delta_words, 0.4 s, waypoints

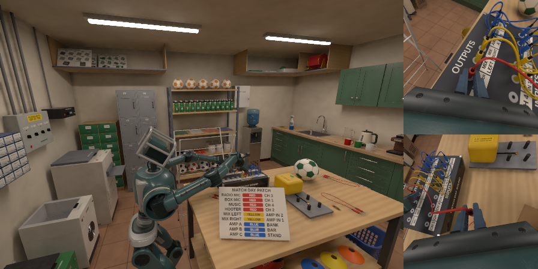R 337 586 1191, 51 76 40, 60 2 -80, 12. L 290 741 1543, 65 66 39, 51 0 -86, 13. Base. Camera 862, 0 23 97, 100 1 0

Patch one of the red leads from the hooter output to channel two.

R right 2 down 2 away 2 tipaway 0 close 11 L left 1 down 1 away 1 tipleft 1 open 14 B500500500
